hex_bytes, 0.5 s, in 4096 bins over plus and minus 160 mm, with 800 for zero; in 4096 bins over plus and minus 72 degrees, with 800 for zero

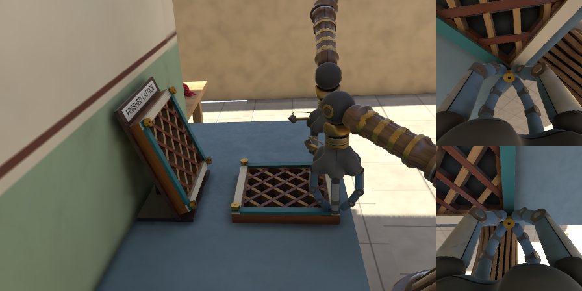R 304 653 1242, 0 100 0, 82 0 58, 23, tips 0 -21 179, 20 0 179, 0 22 179, -22 0 179. L 263 652 968, 0 100 0, 27 0 96, 22, tips 0 20 180, 21 0 179, 0 -21 179, -22 0 179. Base. Camera 713, -4 42 91, 100 9 0

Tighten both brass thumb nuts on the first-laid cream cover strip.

8018057FC802801AEAFA680086D7C275A7F97A47FC7677B189A7F77A9802800808801804AEBFB380078D7B676180C7A28088A379E89E7FA7A7800800800
